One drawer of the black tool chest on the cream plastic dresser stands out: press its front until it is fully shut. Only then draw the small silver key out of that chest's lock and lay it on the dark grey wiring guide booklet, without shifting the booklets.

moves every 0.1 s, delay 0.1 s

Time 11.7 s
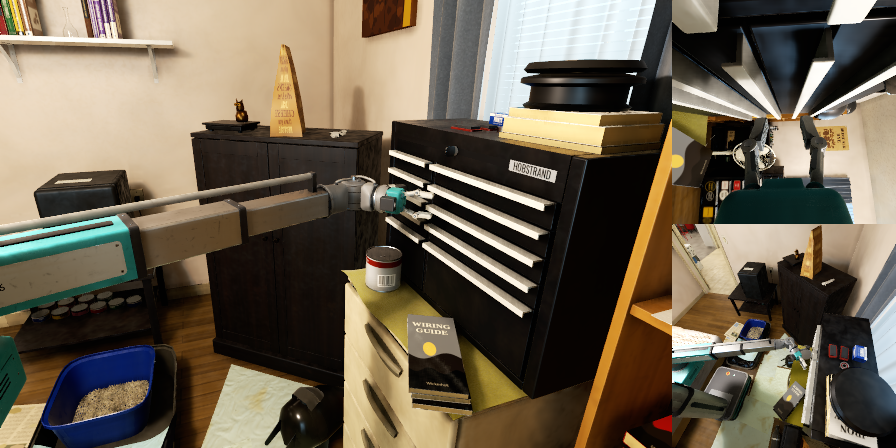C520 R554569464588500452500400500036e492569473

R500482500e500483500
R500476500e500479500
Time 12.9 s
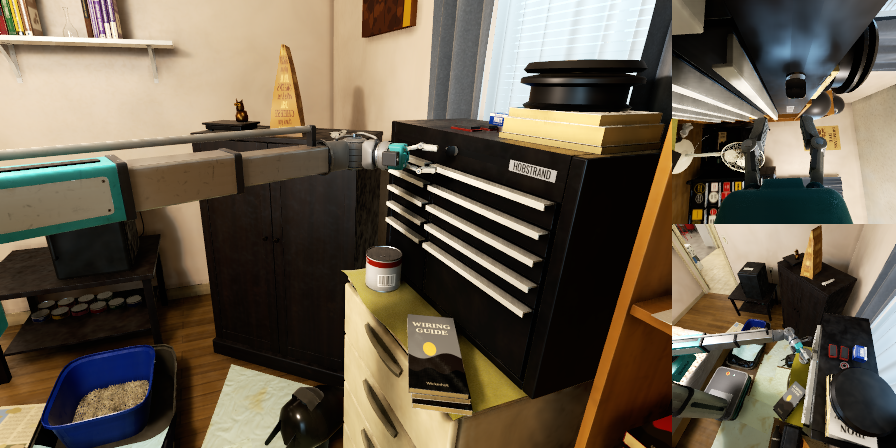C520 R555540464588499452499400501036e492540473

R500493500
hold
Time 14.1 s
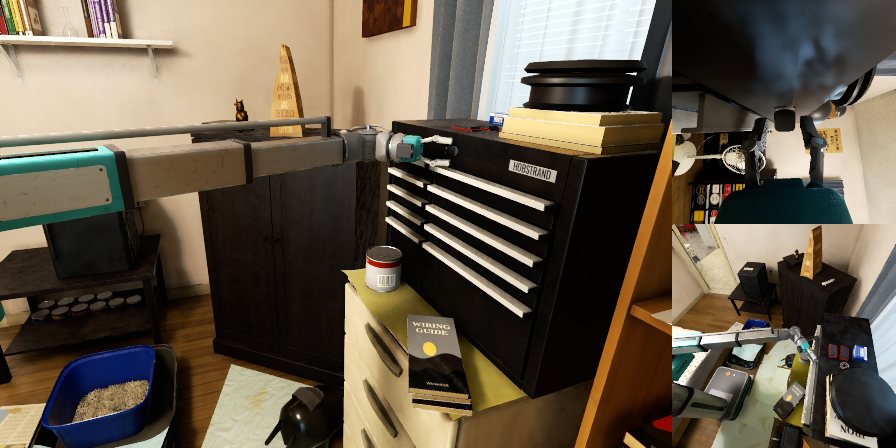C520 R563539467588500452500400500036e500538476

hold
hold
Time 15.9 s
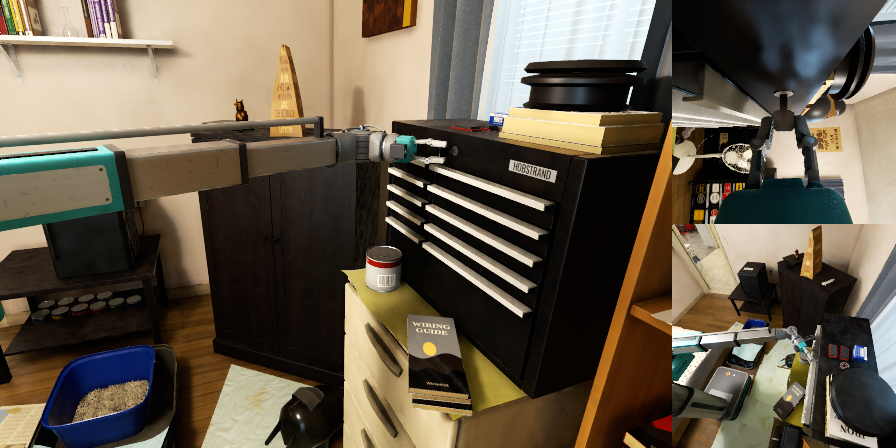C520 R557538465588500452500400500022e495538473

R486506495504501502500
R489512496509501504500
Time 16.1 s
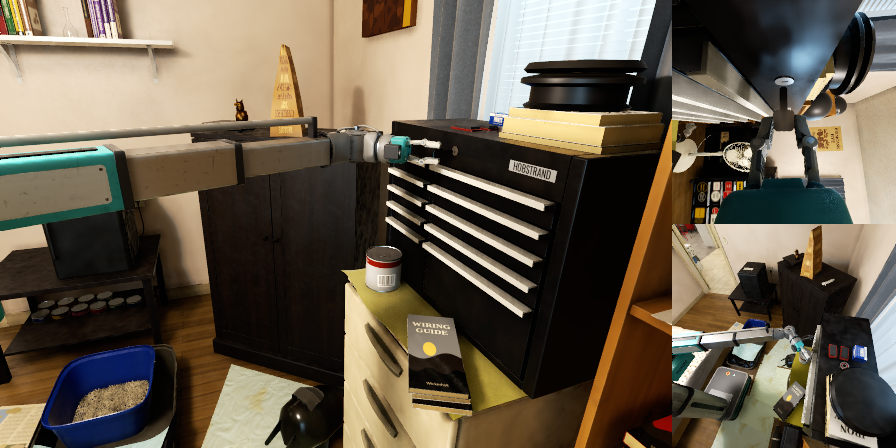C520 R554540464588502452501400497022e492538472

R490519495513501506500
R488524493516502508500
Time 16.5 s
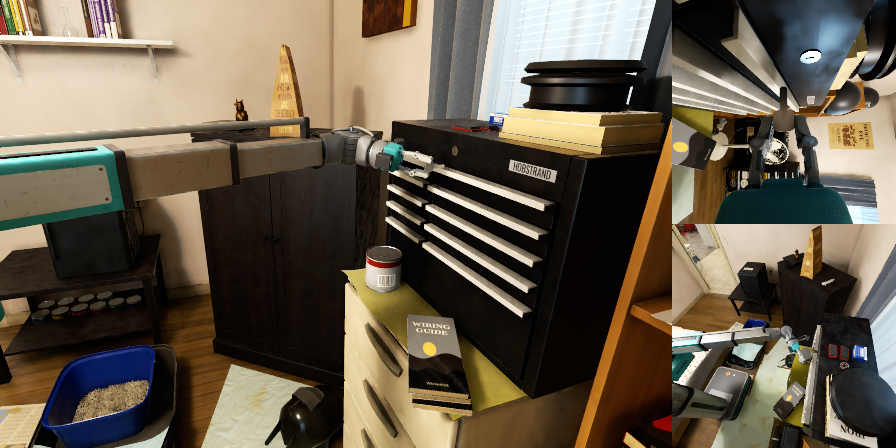C520 R549549461585521453510404475022e488538469

R490525488518501508500
R491524487517502508500
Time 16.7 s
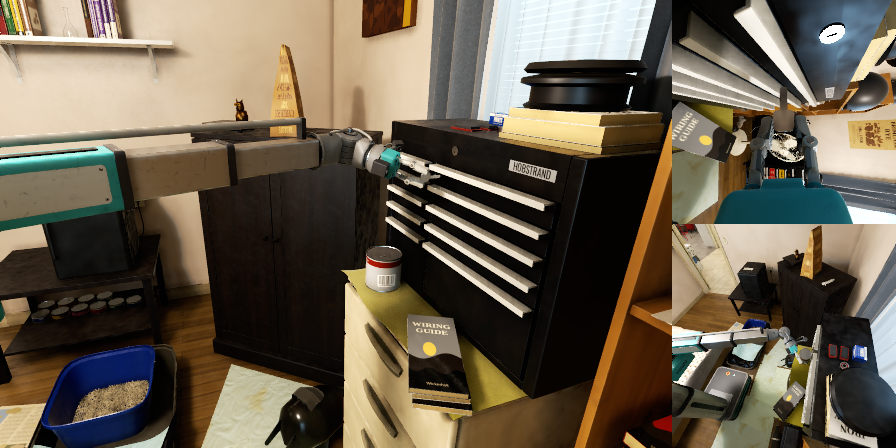C520 R547554459584532456515408463022e486538465

R493523486517502508500
R494523485517501508500
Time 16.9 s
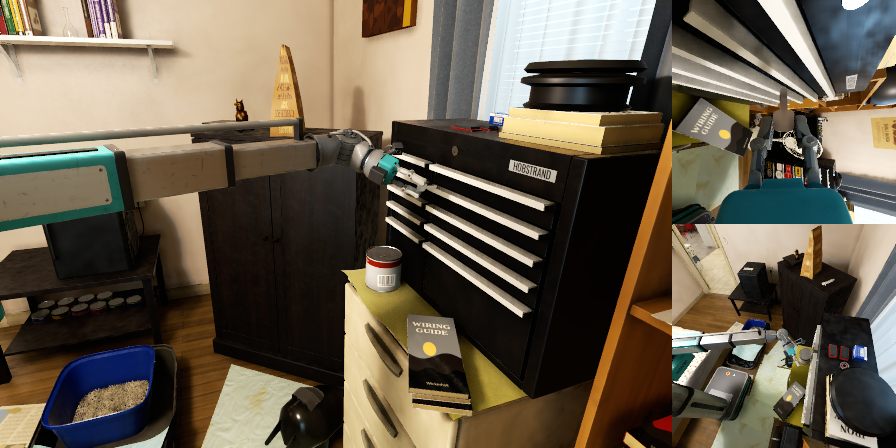C520 R545559456581542459519415451022e486538461

R495522484517501508500
R496521483517501508500
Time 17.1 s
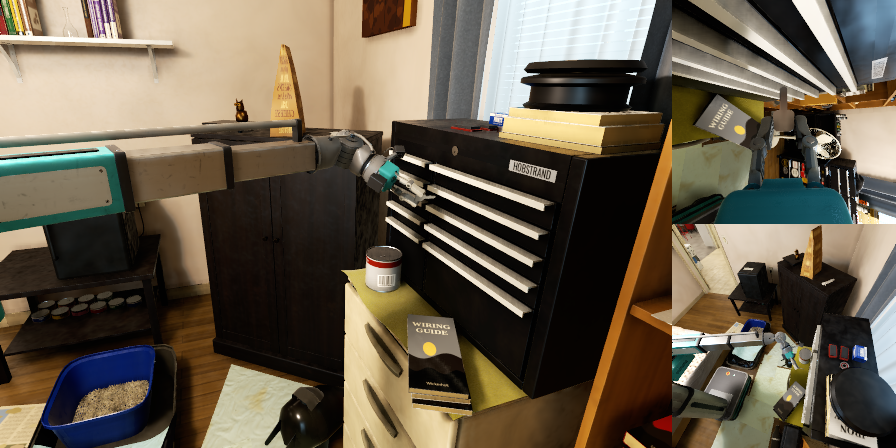C520 R544564452578551464524423441022e486538456

R498520482518501508500
R498518481517501508500
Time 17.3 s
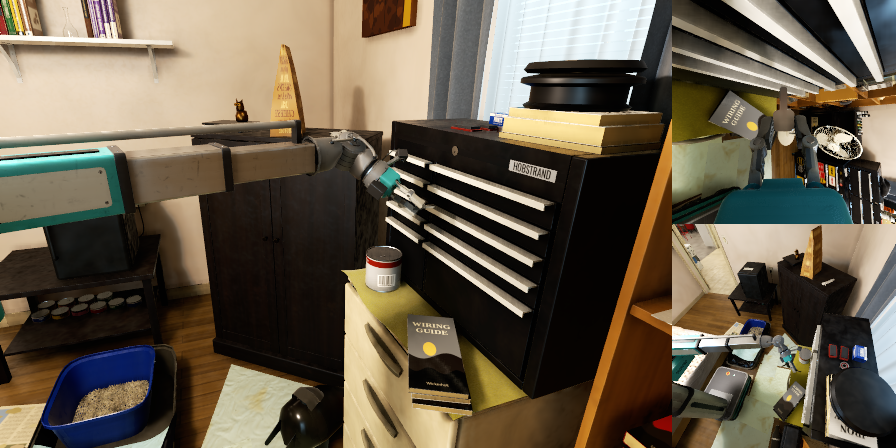C520 R544568449574560471527433431022e486538449

R500516479517502508500
R501515478517502508500
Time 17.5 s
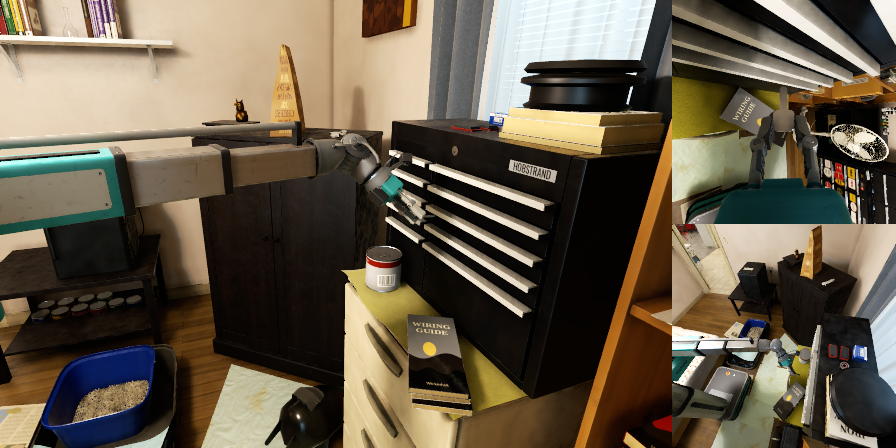C520 R544571444571568478530444423022e488538442

R502514477517501508500
R503512476517501508500
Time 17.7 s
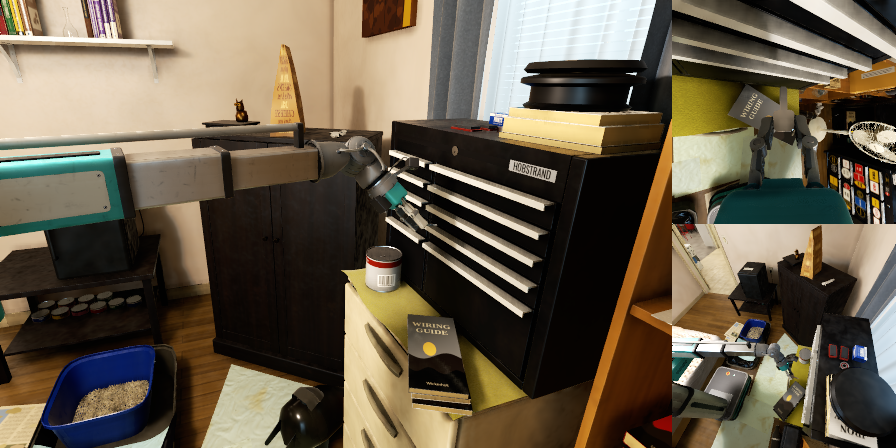C520 R544574439566574487532456416022e490538434

R505510474517501508500
R506509473517501508500
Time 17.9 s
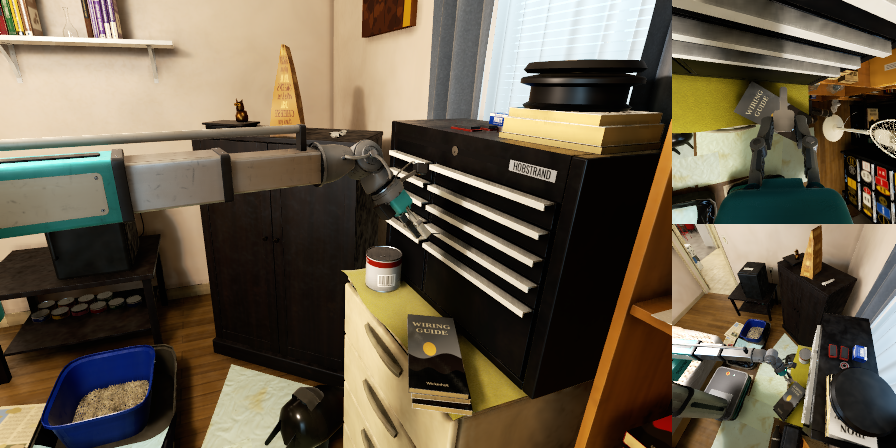C520 R545577434562579496533469411022e492538425

R507507472517502508500
R508505472517502507500
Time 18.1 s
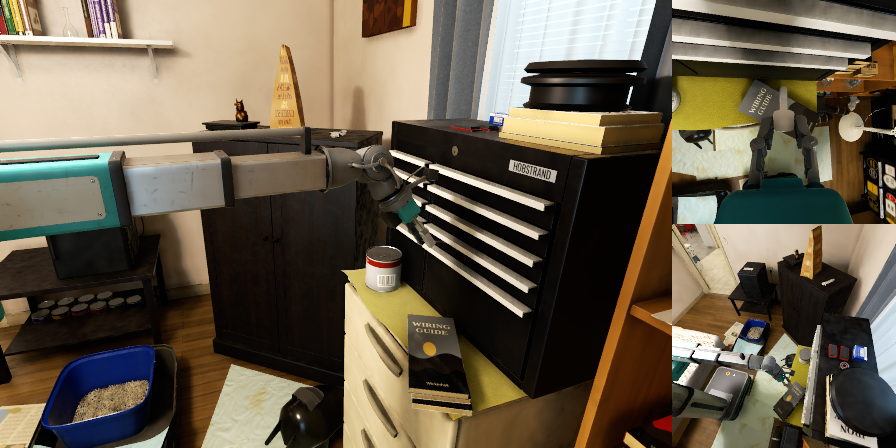C520 R546578428557582506534483407022e495538416

R507503477514501506500
R505501483510500505500
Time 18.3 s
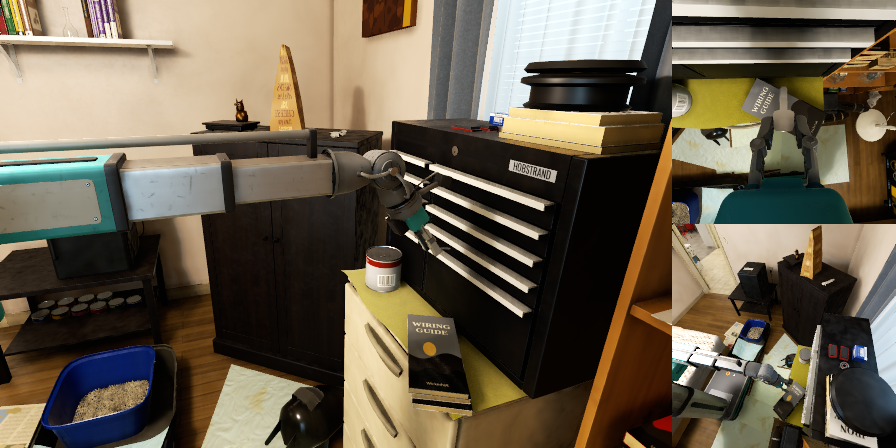C520 R548579422553583514533495406022e498538408

R503500491
hold
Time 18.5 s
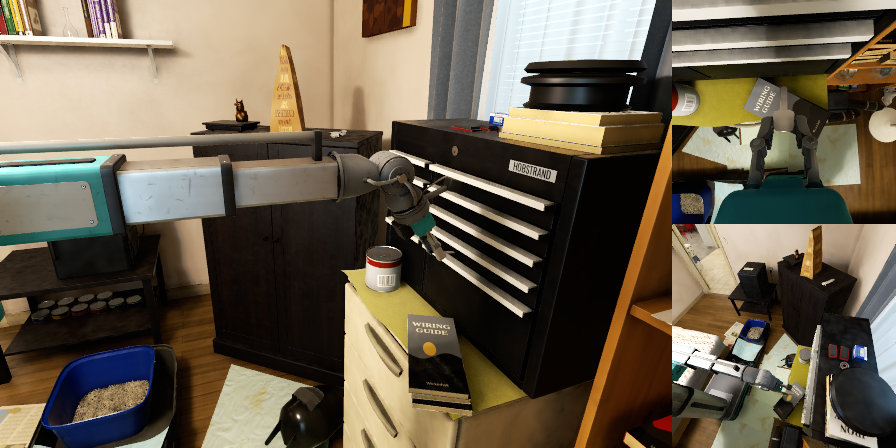C520 R549579420551584518533500406022e500538404

R500500500500501500500
R500500500
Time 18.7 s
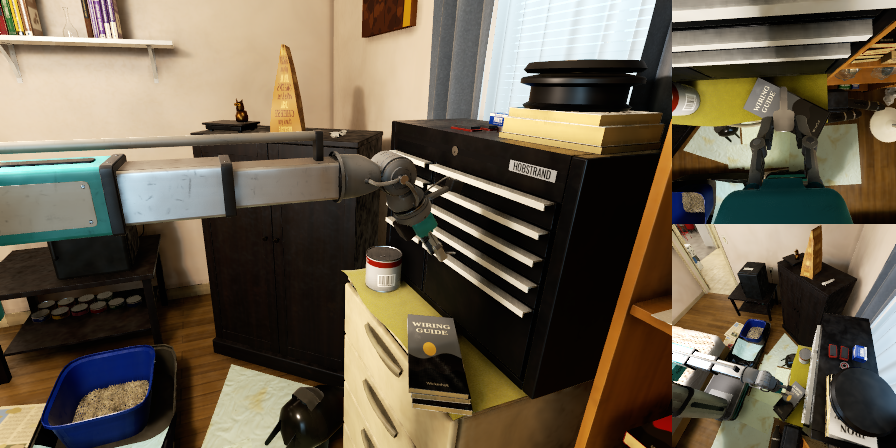C520 R549579420551584518533500406022e500538404

hold
hold
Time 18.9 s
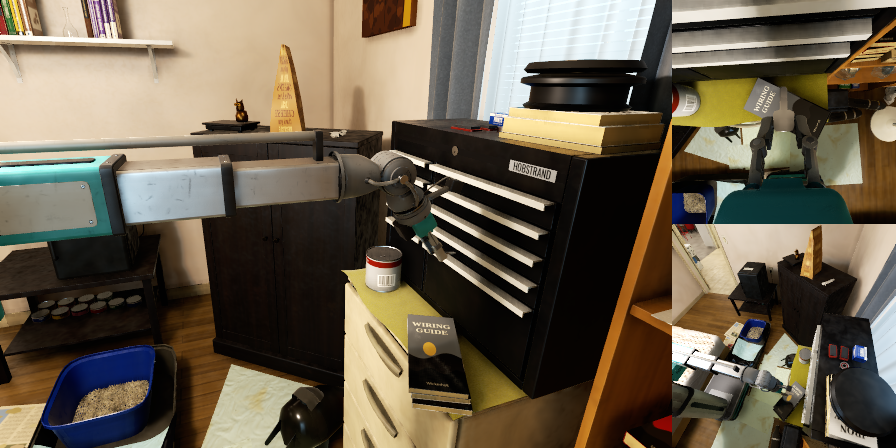C520 R549579420551584518533500405022e500538404

R500503500e500503500
R500508500e500508500
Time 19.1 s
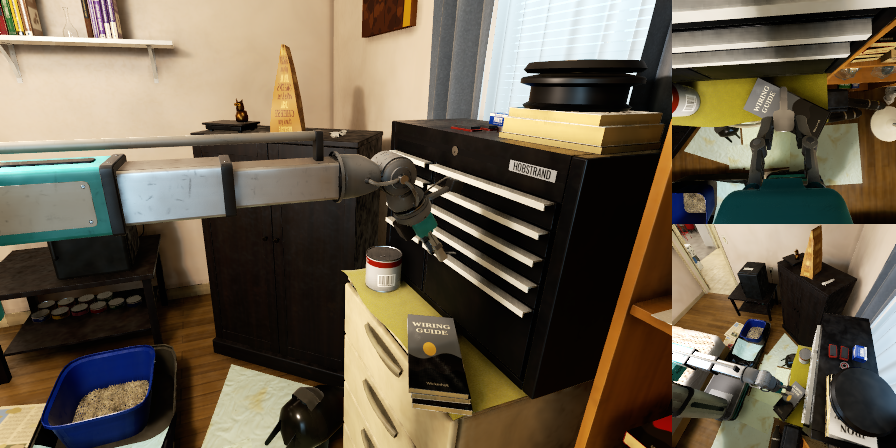C520 R549580420551584518533500405022e500539404

R500513500e499514500
R500518500e500518500
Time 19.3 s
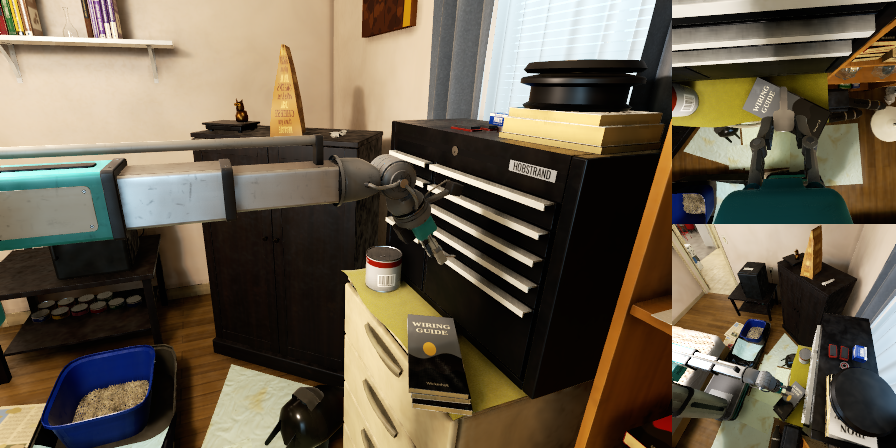C520 R549582420551584518533500405022e500541404

R500523500e501521500
R500528500e502522501
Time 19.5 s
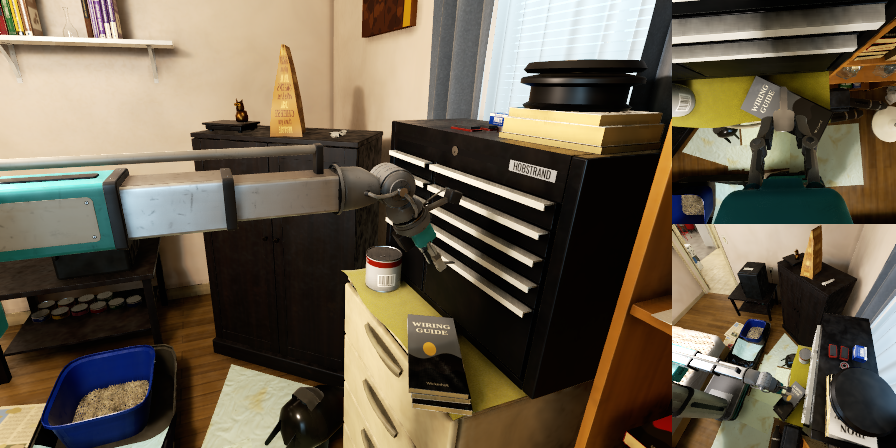C520 R549587420551584518533500405022e500546404

R500529500e503522501
R500528500e501522500
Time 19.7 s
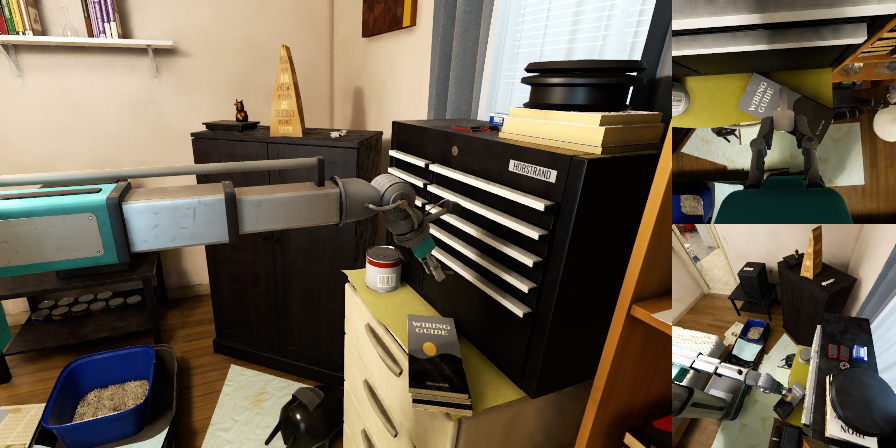C520 R549592420550585517533500405022e501551404

R500527500e500522500
R500526500e499522500
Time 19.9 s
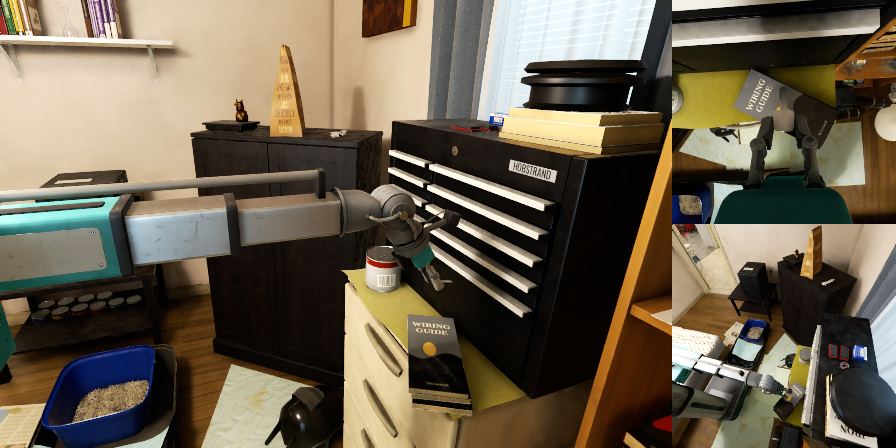C520 R549597420550585517533500405022e501556404

R500527500e500522500
R499527500e500522500
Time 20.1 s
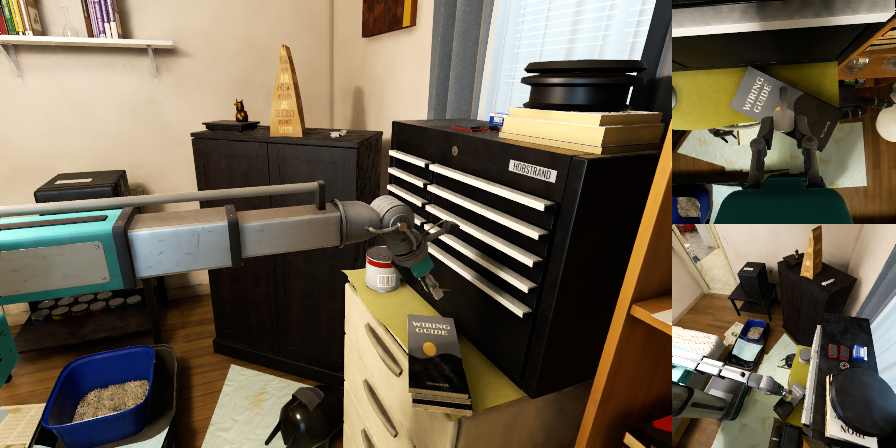C520 R549602420550585517533500405022e501561404

R500526500e500522500
R500526500e500522500
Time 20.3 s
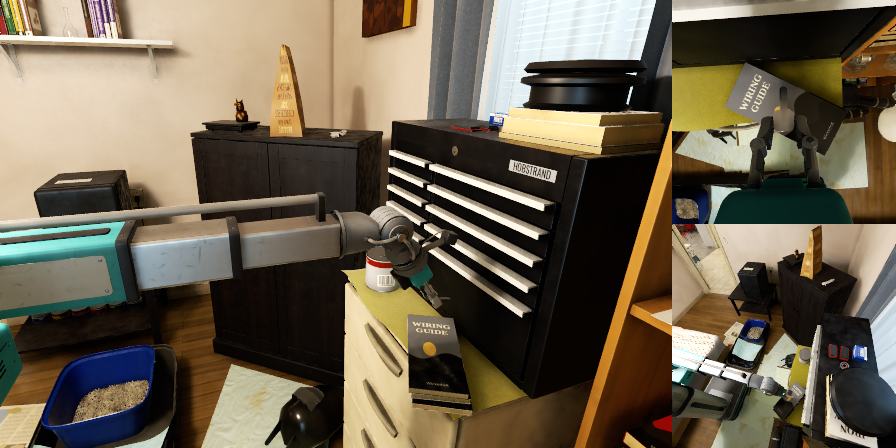C520 R549607420550585517533500405022e501566404

R500527500e500522500
R500527500e500522500
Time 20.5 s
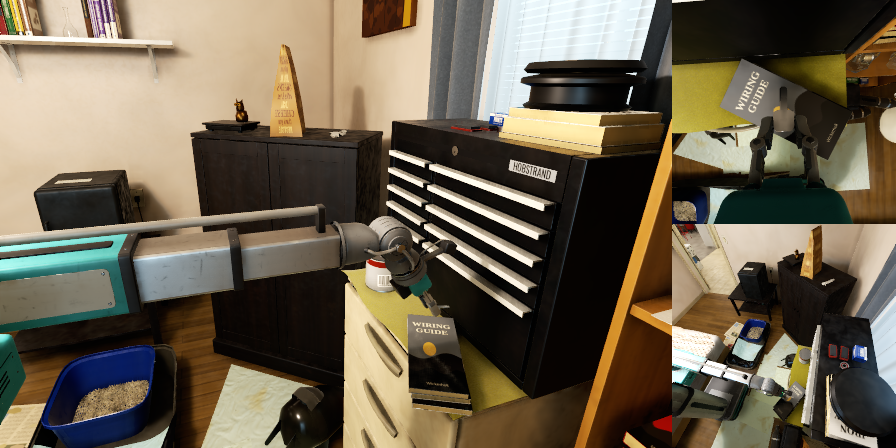C520 R549612420550585517533500405022e501571404

R500527500e500522500
R500527500e500522500
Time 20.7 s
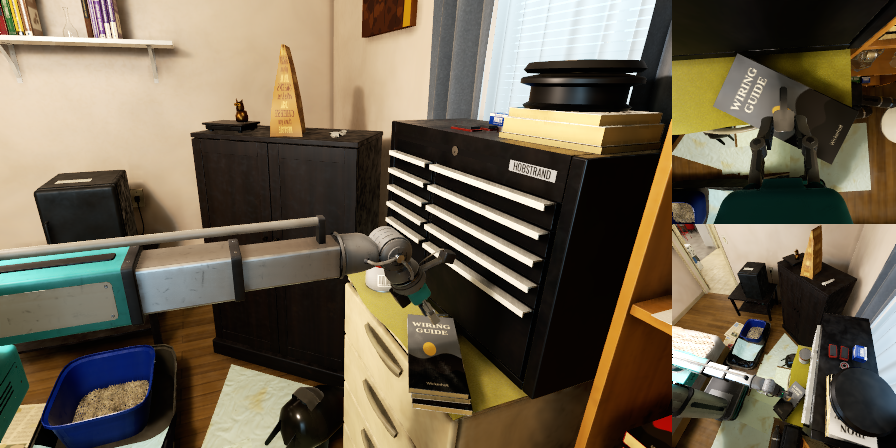C520 R549617420550585517533500405022e501576404

R500526500e500522500
R500526500e500522500
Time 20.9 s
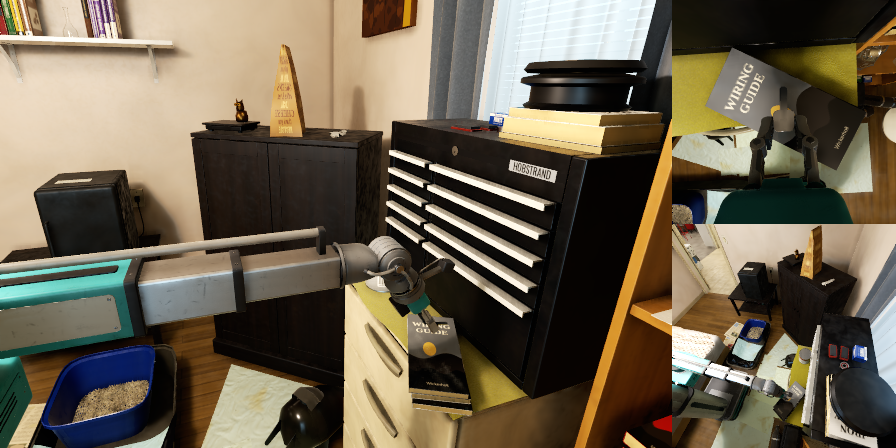C520 R549622420550585517533500405022e501581404

R500524500e499522500
R499520500e497522499
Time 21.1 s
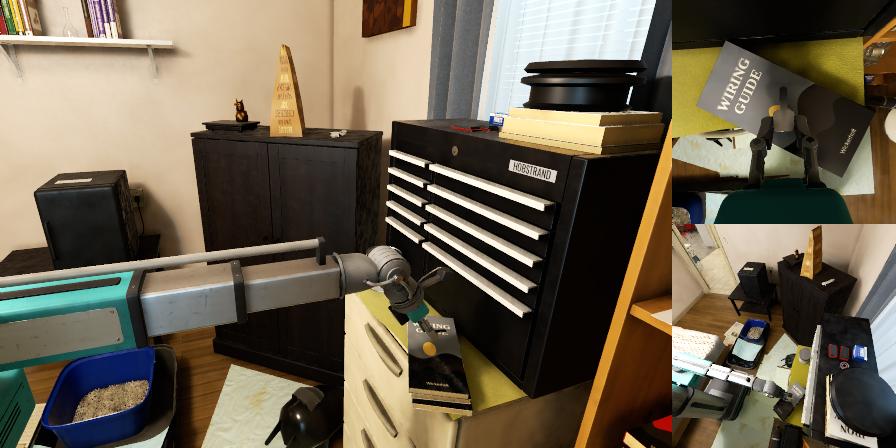C520 R549627420551585517533500405022e500586404

R499514500e498515499
hold
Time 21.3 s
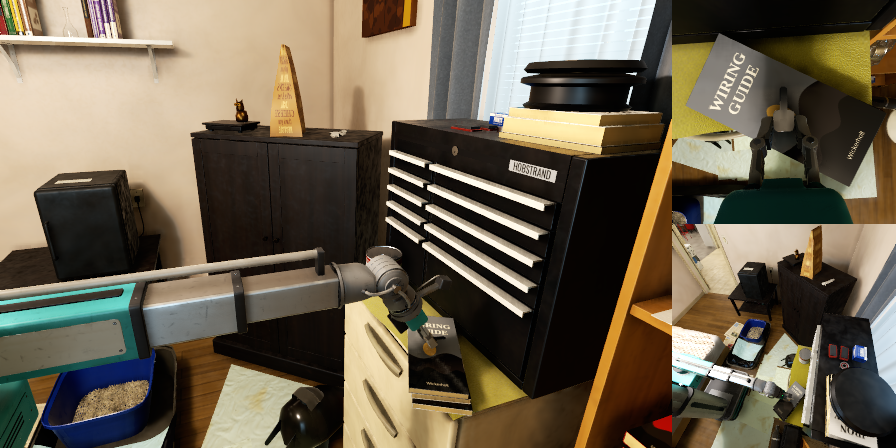C520 R549631420552584518533500405022e500590404

hold
hold
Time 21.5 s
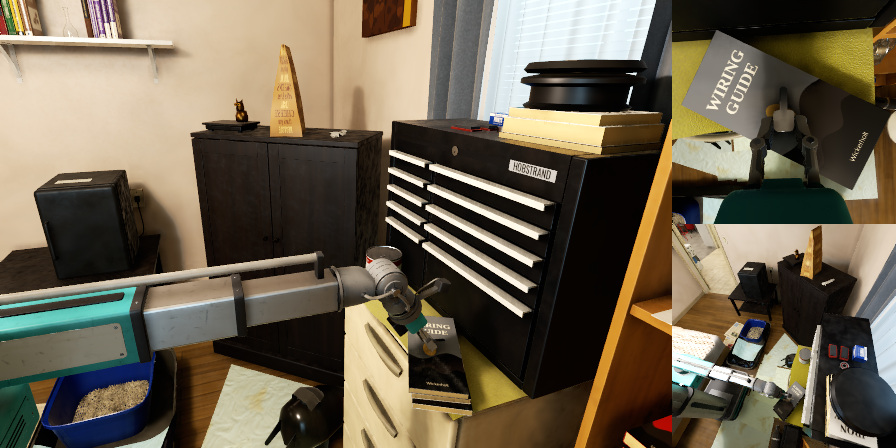C520 R549631420551584518533500405022e500590404

hold
R500504500499500503500
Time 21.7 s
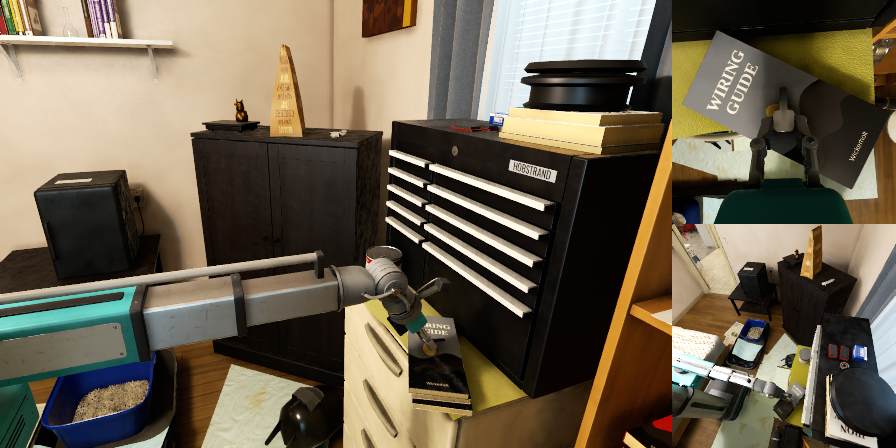C520 R549631420551584518533500405022e500590404

R500506500498500506500
R501506501497500507500
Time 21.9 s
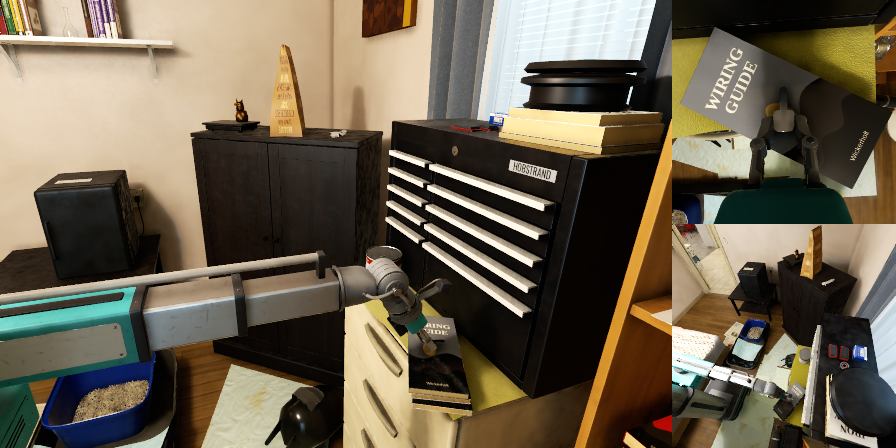C520 R549632420548586517533500405022e502590405

R500505501498500506500
R500503500499500504500
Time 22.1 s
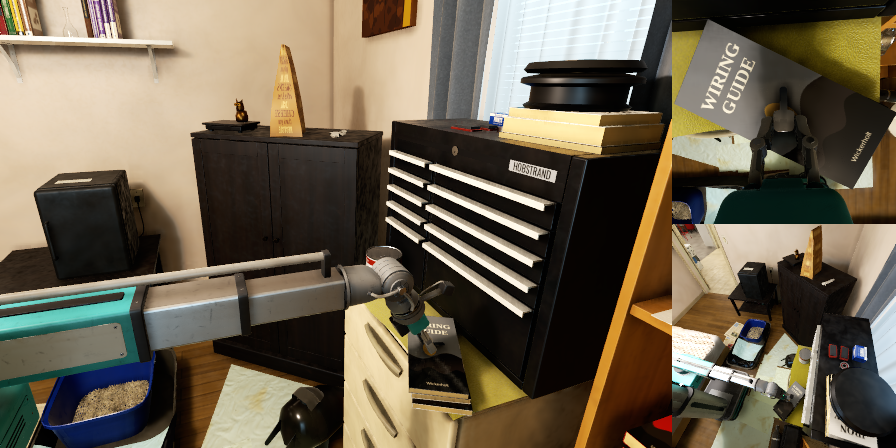C520 R549633420544589515533500406022e504590406

R500502500499500502500
R500501500
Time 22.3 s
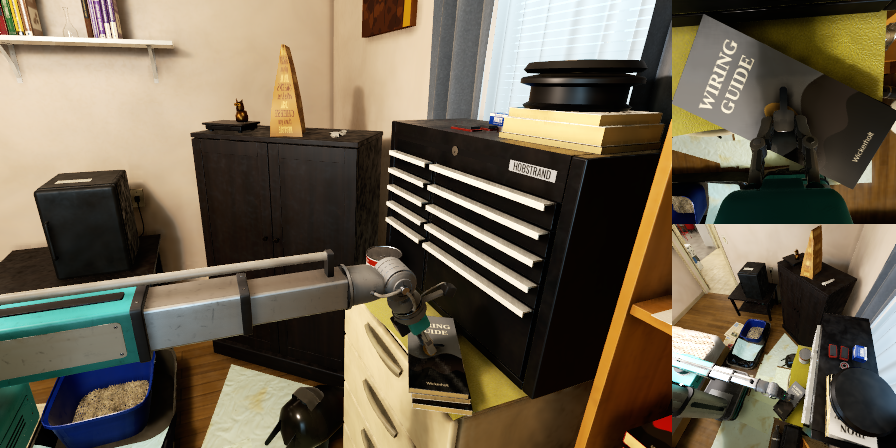C520 R549634420542589514533500406022e504590406

R500500500500500501500
hold
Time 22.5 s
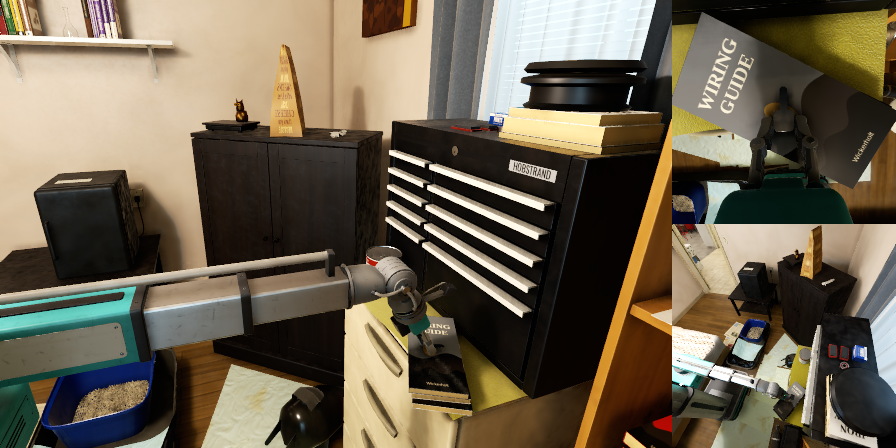C520 R549634420542590514533500406022e505590406

R500500500
R500500500500500500514
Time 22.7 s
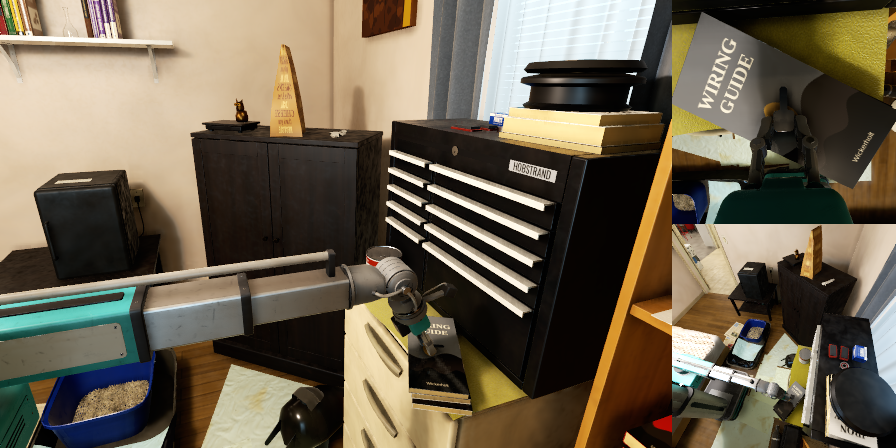C520 R549634420542590515533500406022e505590406

hold
hold
